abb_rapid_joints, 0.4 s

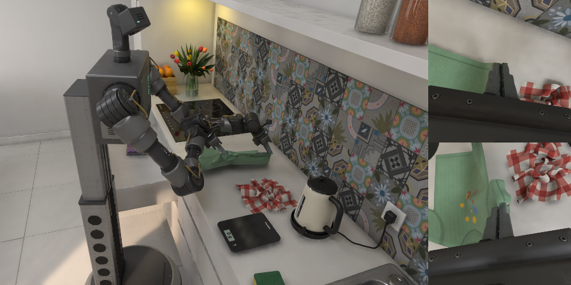R joints 36 3 -71 109 -1 -101 56, 476 62 530, 63 10 -77, 27 -96 10, 2. L joints 37 -3 -15 66 12 -71 21, 737 177 467, 55 3 -84, 27 -95 14, 4. Torso joints 944. Base. Camera 286 -1227 1323, 10 86 -50, 100 -8 6
T_ROB_R: MoveAbsJ [36.2,2.6,-71.0,109.3,-1.0,-100.5,56.3], vmax, fine, tool0;
T_ROB_R: g_MoveTo 2.2;
T_ROB_L: MoveAbsJ [37.1,-3.3,-14.7,65.9,12.1,-70.6,21.2], vmax, fine, tool0;
T_ROB_L: g_MoveTo 4.2;
Set_torso [943.7];
Set_base [0.0,0.0,0.0];

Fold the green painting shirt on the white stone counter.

T_ROB_R: MoveAbsJ [38.2,4.0,-65.6,115.4,-4.5,-103.1,43.5], vmax, fine, tool0;
T_ROB_R: g_MoveTo 0.0;
T_ROB_L: MoveAbsJ [36.4,-3.2,-13.2,73.2,17.5,-73.2,25.1], vmax, fine, tool0;
T_ROB_L: g_MoveTo 5.7;
